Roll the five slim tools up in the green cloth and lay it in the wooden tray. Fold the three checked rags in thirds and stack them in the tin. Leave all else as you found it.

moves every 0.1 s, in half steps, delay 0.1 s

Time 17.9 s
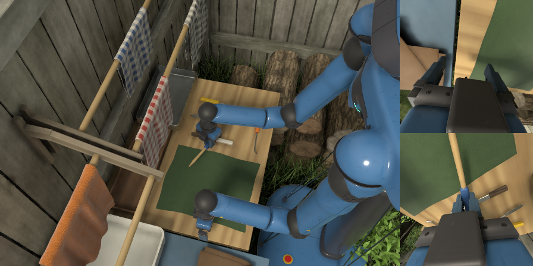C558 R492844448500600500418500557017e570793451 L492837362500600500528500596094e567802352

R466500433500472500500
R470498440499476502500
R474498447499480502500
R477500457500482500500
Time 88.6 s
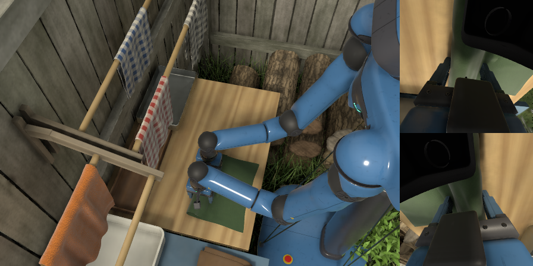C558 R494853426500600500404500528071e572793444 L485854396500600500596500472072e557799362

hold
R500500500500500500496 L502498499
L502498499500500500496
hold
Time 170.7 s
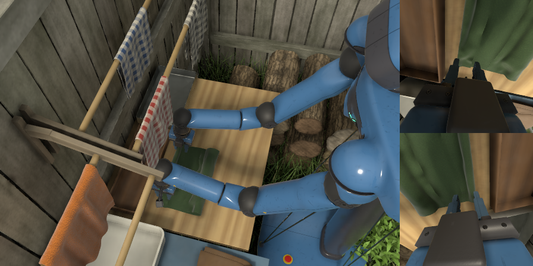C558 R465843448490599503404490528034e551789450 L449843396490599503596510473035e530795368

hold
R495506506 L495506497
R491512513 L488512493499500498500
R486518517499500498500 L481518493499500496500
R486520515 L481522493498500494500
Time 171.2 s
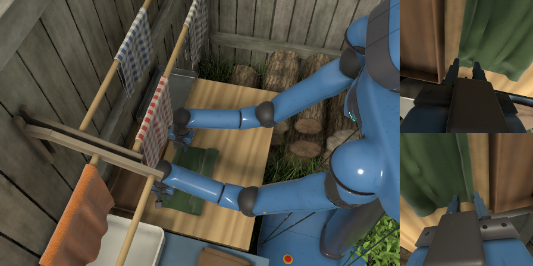C558 R464844449490600503405490528034e550788451 L448844395491600503596509473035e529794368

R488522508499500498500 L486524496
R492522502499500496500 L494520500499500496500
R498520501 L498520501
R498518501499500498500 L498518501499500498500
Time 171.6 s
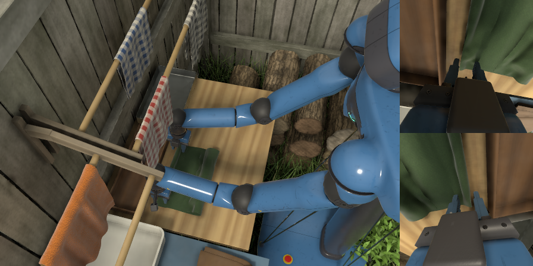C558 R461850451493600502404493528034e545783452 L445850394495600502596505473035e524789369

R499516502499500498500 L498514501499500498500
R501510502499500498500 L498510501
R500506500
hold
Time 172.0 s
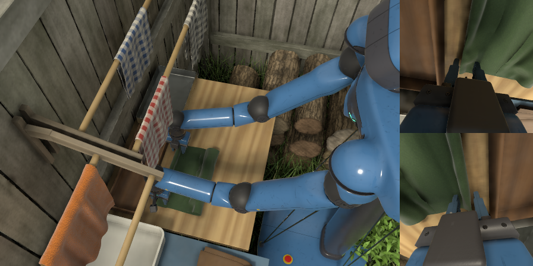C558 R461853452495600502404494528034e543781452 L445853394496600501596504473035e523788369

hold
R502498499500500500492 L500500500500500500492
hold
R500500500 L500500500
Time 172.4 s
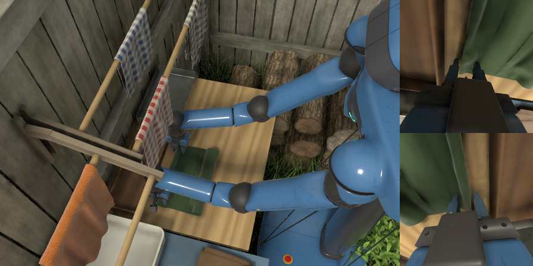C558 R461853452495600502404495528034e543781452 L445853394496600501596504473035e523788369

hold
R500500500
hold
hold
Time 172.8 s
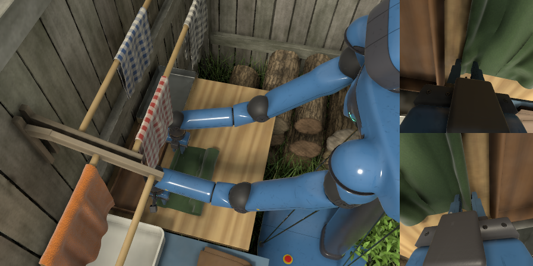C558 R461853452495600501404495528026e543781452 L445853394496600501596504473027e523788369

R500500500500500500491 L500500500500500500490
hold
hold
hold
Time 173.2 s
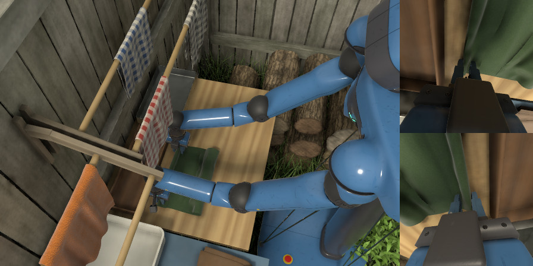C558 R461854452495600501404495528026e543781452 L445853394496600501596504473017e523788369

hold
hold
hold
L502500499
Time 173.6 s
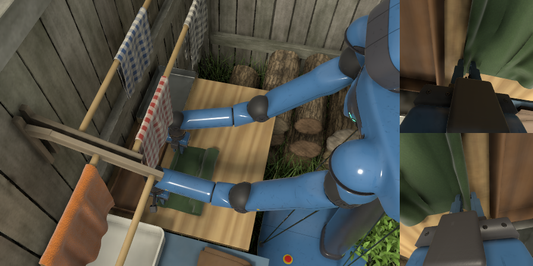C558 R461854452495600501404495528017e543781452 L445853394496600501596504473017e523788369

R500500500500500500491 L502500499500500500492
hold
hold
R502500499
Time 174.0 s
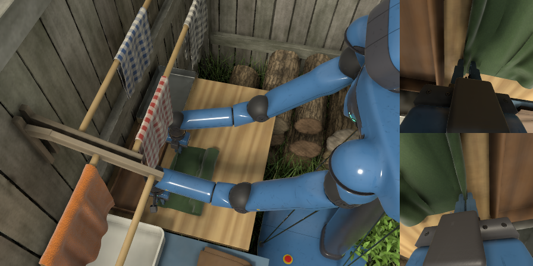C558 R461854452495600501404495528007e543780452 L445853394496600501596504473017e523788369

hold
hold
R500500500500500500495
R502500499
L502500499
